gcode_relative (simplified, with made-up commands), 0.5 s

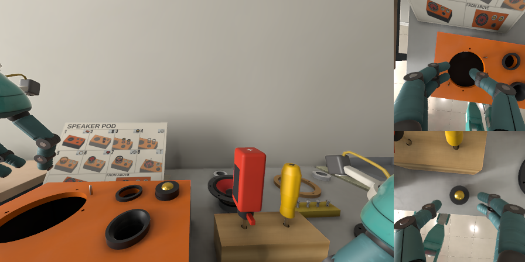R 346 -174 93, 23 5 -97, 27 -96 2, 65, tips 0 -42 145, 12 40 147, -12 41 147. L 388 325 205, 29 7 -95, 22 -97 0, 35, tips 0 27 146, 12 -25 147, -12 -25 147. Base. Camera 200 9 294, 98 9 -15, 10 -100 0

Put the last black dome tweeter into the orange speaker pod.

T1 G91 G1 X7.6 Y0.9 Z-44.6 A1.4 B0.0 C0.0 S65.5
T2 G91 G1 X0.0 Y0.0 Z0.0 A0.0 B0.0 C0.0 S34.3
